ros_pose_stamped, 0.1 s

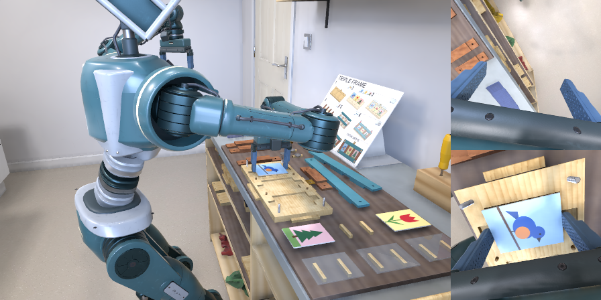R 431 -69 45, -1 5 -100, 94 -34 -3, 101. L 302 331 326, 0 -1 -100, -47 88 -1, 110. Base. Camera -243 -872 515, 49 79 -36, 84 -54 -2
right_pose: {position: {x: 0.4305, y: -0.0692, z: 0.0454}, orientation: {x: -0.818, y: -0.574, z: -0.009, w: 0.026}}
right_gripper: {position: 0.1009}
left_pose: {position: {x: 0.3015, y: 0.3308, z: 0.3257}, orientation: {x: 0.244, y: -0.970, z: 0.005, w: 0.003}}
left_gripper: {position: 0.1100}
base: {forward: 0.0000, left: 0.0000, turn_left: 0.000}

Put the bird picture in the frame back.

right_pose: {position: {x: 0.4305, y: -0.0692, z: 0.0424}, orientation: {x: -0.818, y: -0.575, z: -0.010, w: 0.026}}
right_gripper: {position: 0.0910}
left_pose: {position: {x: 0.3016, y: 0.3308, z: 0.3257}, orientation: {x: 0.244, y: -0.970, z: 0.005, w: 0.003}}
base: {forward: -0.0001, left: 0.0002, turn_left: 0.000}
